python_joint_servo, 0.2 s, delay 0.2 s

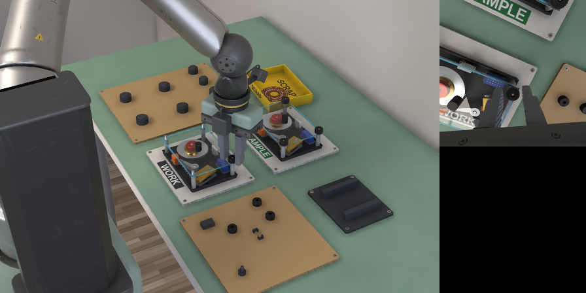R joints 26 50 -62 126 65 48 110, 136 -393 860, 0 0 -100, -88 -47 0, 25. Torso joints 529. Base. Camera -770 95 1657, 71 -36 -60, -46 -89 -2
arm.servo_j([0.450, 0.875, -1.090, 2.193, 1.133, 0.846, 1.921])
arm.gripper.move(0.025)
torso.move(0.529)
base.move(0.000, 0.000, 0.000)

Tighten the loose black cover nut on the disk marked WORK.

arm.servo_j([0.557, 0.750, -0.933, 2.195, 0.992, 0.709, 1.114])
